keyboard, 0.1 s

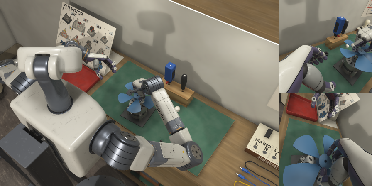R -35 1131 832, -8 100 -3, -40 0 92, 21, tips 17 22 107, 17 71 107, 6 45 63, -10 43 56, -22 42 51. L -192 1103 959, 39 71 -59, -83 0 -55, 64, tips 15 -7 124, 21 -86 125, 5 -86 125, -13 -87 121, -27 -88 109. Base. Camera 2085, -2 80 60, 100 2 0

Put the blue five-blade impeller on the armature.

R> f2 s1 x15
